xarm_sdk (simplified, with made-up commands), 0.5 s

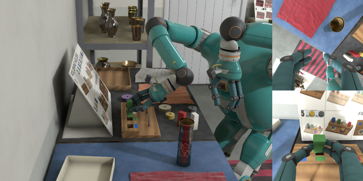R 618 -43 91, 70 -45 -55, -48 -87 9, 23, tips 0 -17 145, 12 23 146, -12 21 147. L 518 320 224, 0 0 -100, 0 -100 0, 31, tips 0 25 145, 12 -24 147, -12 -24 147. Base. Camera 1267 964 661, -51 -77 -38, -84 55 1
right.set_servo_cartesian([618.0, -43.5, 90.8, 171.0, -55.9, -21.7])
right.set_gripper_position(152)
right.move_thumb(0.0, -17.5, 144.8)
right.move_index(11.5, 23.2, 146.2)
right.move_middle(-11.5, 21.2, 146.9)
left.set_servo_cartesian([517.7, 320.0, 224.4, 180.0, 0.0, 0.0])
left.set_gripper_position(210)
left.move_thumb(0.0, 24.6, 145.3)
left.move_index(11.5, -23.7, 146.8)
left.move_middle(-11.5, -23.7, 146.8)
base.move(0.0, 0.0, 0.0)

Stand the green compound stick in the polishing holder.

right.set_servo_cartesian([613.0, -50.2, 81.6, 170.6, -56.3, -24.2])
right.set_gripper_position(50)
right.move_thumb(0.0, 5.0, 134.5)
right.move_index(11.5, 4.1, 139.9)
right.move_middle(-11.5, 0.2, 138.9)
left.set_servo_cartesian([517.6, 319.9, 224.5, 180.0, 0.0, 0.0])
left.set_gripper_position(213)
left.move_thumb(0.0, 25.2, 145.6)
left.move_index(11.5, -24.1, 146.9)
left.move_middle(-11.5, -24.1, 146.9)
base.move(0.1, 0.1, 0.0)
